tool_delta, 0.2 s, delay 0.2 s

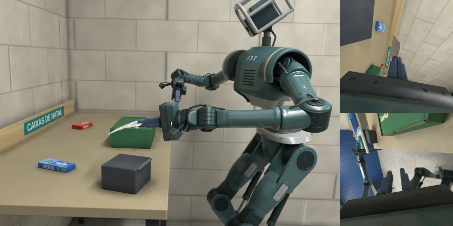R 40 219 1501, -3 57 -82, -11 81 57, 21. L -82 208 956, -93 15 32, -16 -99 -1, 0. Base. Camera 388, 0 18 98, 100 -2 0

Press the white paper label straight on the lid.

R556512487486497467491 L412525535485504495500 B500500500
